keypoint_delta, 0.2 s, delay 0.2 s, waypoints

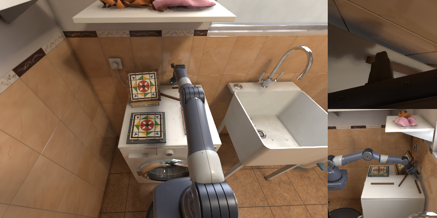R 94 655 867, -4 83 55, 74 -35 58, 0. Base. Camera 711, 0 75 66, 100 0 0

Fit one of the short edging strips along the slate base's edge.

R500504501501499501501498501 B500500500
